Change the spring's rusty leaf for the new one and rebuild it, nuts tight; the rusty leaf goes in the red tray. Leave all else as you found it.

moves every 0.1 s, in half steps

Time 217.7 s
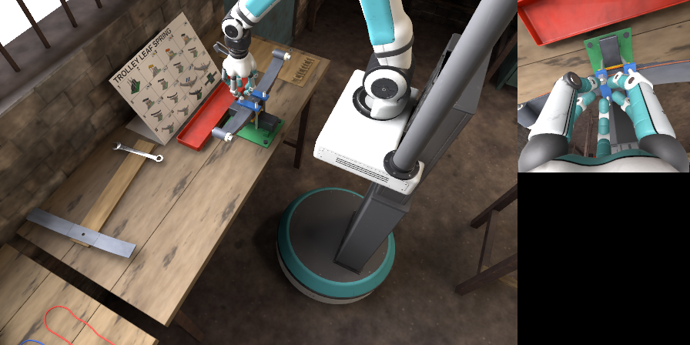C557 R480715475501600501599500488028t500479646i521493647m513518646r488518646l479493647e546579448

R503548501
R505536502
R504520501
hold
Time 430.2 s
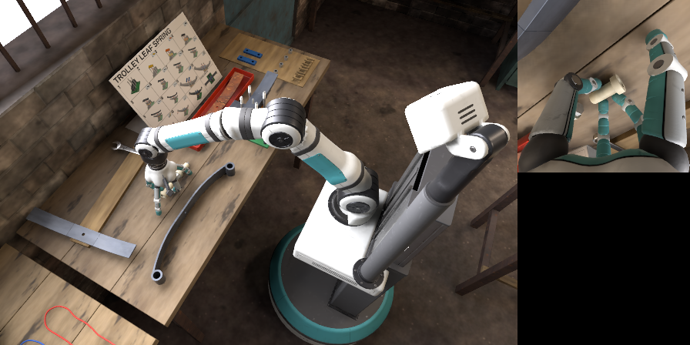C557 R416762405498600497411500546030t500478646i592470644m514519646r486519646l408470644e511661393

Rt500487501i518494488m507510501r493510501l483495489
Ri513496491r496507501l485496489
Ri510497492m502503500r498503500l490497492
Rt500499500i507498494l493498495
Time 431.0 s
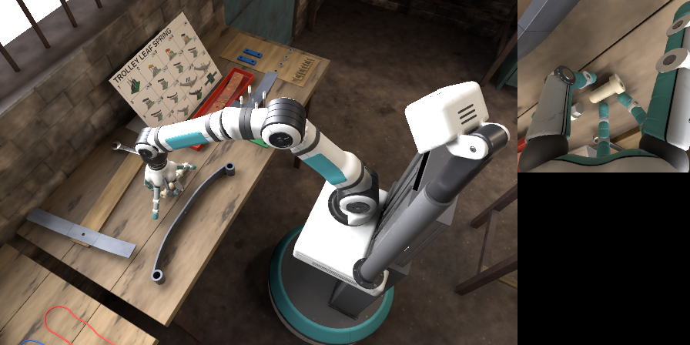C557 R416762405498600497411500546049t500468647i613463629m520527646r481526646l390465632e511661393

Rl496499496
Rl496499496
R503494501t500502500m498498500
R503480501m499499499l497499497
R504464499t500506498i499500501m497496498r502497499l498499498
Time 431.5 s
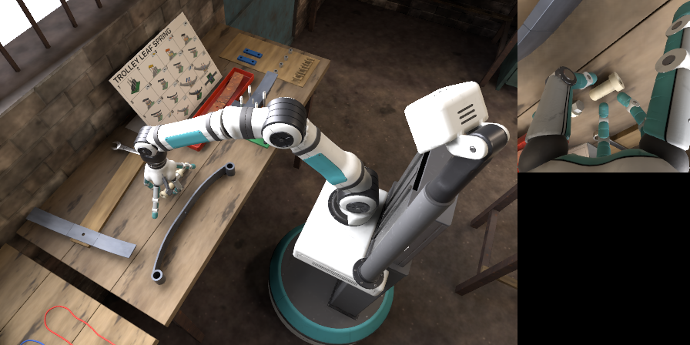C557 R416759405498600497411500546047t500469647i613463629m518525647r481526646l390465632e512661393

R506450494t500502500i500500499m499498500r500500501l497499497
R511440488t500501500m500500501r500501500
R528430471504500499500t500505498i499500501m497496499r503496499l498499498
R552430459505500496500t500499500i502499498m500499500r501498500l496498496
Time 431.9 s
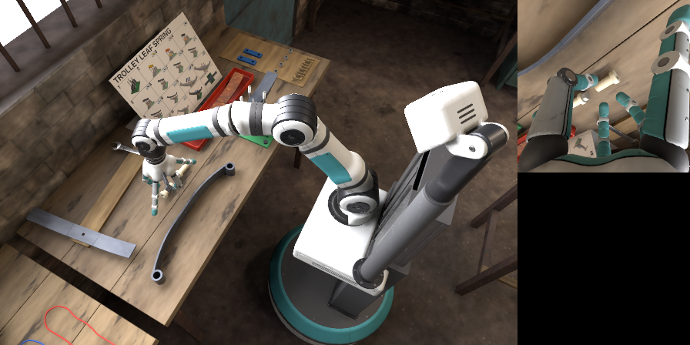C557 R421746400499600499411499546040t500474645i609464632m517523646r483524646l391465632e517656390

R582450468
R607476487i503499497m501502501
R619490495
R622496499i503499497m500501500
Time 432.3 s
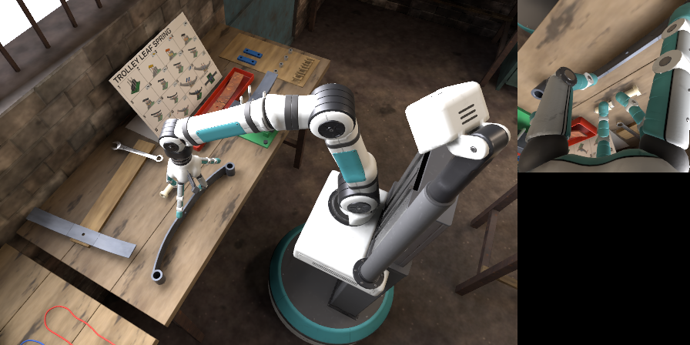C557 R444741396499600500411499546043t500471646i611464631m517524647r483524646l388463630e537645387

R621498501l499500499
R620498506
R620500516501502497500
R617502528
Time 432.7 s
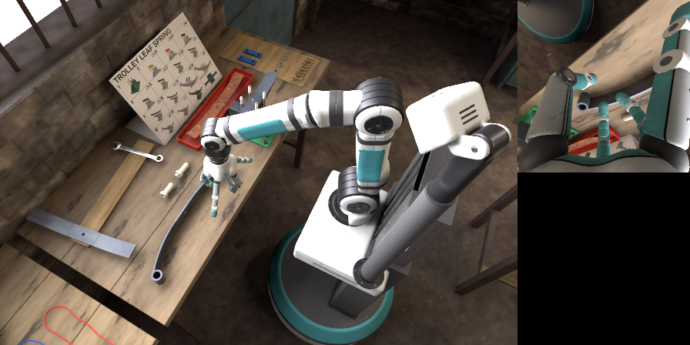C557 R470741398499600500412499547043t500471646i611463630m517524646r483524646l389464631e560638385

R610504545
R602504563
R592506577
R585508587
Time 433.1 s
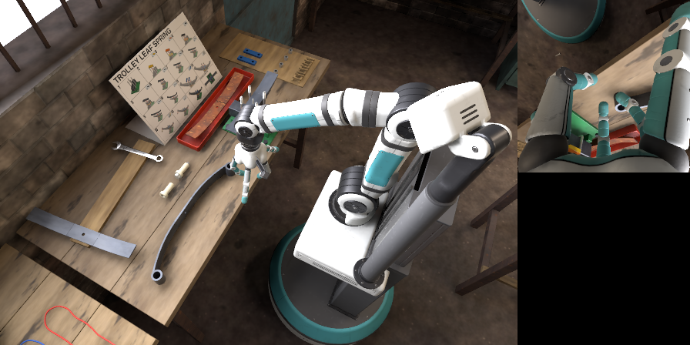C557 R492743412499600500412500547043t500471646i611463630m517524646r483524646l389464631e578638381

R580508593499502498500
R578508594
R578510592502502499500
R580512591
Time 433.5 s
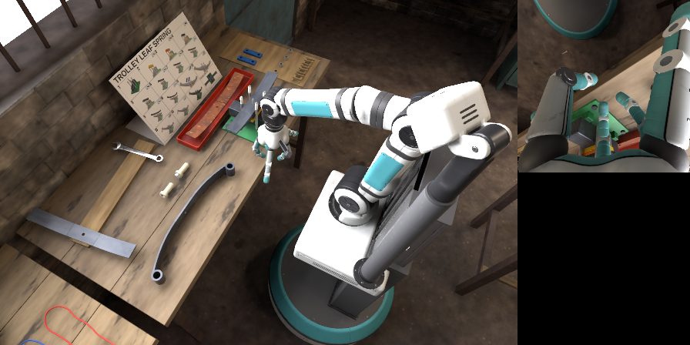C557 R509745432499600499412499548043t500471646i611463630m517524646r483524646l389464631e582639375

R585516587503502497500
R590518584
R593522576502504499500
R596526571502504499500
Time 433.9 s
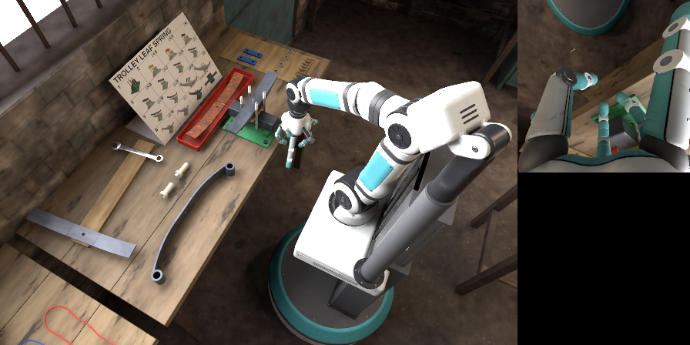C557 R529750448499600499413499550043t500471646i611463630m517524646r483524646l389464631e578639373

R597530568501504497500
R598532566501504497500
R600532565501504497500
R602534563501504497500
